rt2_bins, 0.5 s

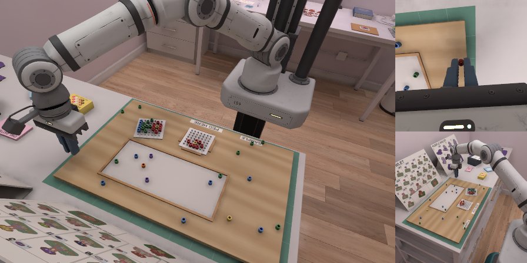R 698 -331 55, -1 0 -100, 7 -100 0, 9. Camera 944 99 528, -68 -26 -69, -43 90 8

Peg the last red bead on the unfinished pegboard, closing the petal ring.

0 119 138 131 128 128 128 238
